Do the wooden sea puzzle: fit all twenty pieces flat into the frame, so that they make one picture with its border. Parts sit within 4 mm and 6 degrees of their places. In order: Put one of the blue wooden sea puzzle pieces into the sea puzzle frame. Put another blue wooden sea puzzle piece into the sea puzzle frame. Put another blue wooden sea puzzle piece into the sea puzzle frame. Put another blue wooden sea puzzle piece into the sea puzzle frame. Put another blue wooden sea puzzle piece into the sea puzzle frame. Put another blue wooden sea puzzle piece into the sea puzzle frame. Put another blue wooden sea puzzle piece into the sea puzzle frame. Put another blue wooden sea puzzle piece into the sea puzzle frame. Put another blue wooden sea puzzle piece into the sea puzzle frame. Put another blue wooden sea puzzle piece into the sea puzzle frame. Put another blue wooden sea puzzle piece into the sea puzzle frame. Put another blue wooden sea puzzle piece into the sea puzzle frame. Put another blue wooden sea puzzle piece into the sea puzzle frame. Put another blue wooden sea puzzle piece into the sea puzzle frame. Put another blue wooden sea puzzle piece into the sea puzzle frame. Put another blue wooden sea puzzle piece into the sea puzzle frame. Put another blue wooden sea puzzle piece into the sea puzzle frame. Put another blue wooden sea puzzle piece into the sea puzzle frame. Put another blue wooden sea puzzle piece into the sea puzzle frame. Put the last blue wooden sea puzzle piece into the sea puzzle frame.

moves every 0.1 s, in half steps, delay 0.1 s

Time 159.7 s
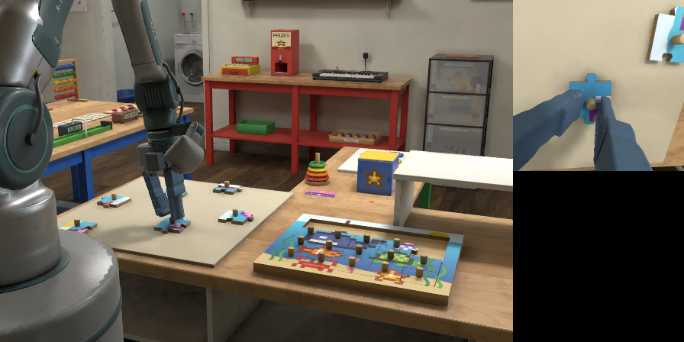C516 R456606545511599493583486446020e435463499

R498512498
R500506500502500500480
hold
R500500498500500500500
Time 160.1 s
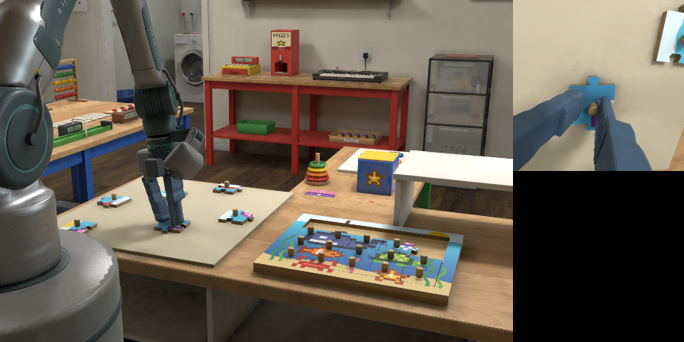C516 R456609545512599493583487446019e435465501

hold
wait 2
R501498496
R501496496
R501490496
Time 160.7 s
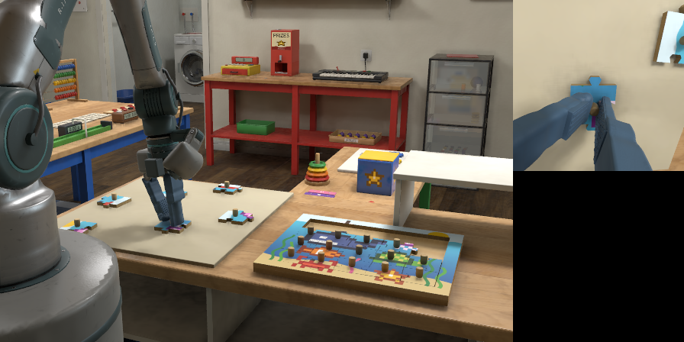C516 R456609545512599493583486446010e435465501

R502478498
R503464497500504500500
R517458494500512500500
R532460489500524500500
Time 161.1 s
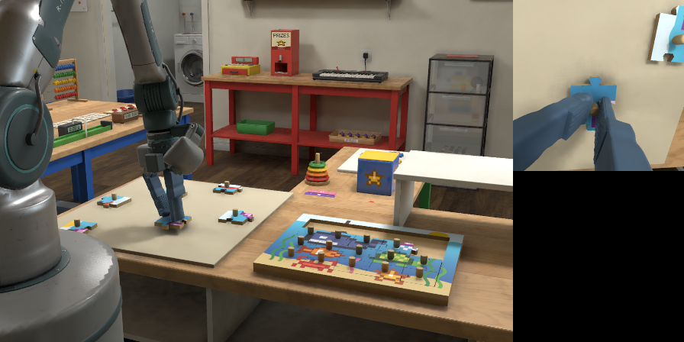C516 R456605545512599493583486445010e434463499

R557468481500542500500
R576478475500558498500
R595488468498572498500
R605494466498582498500
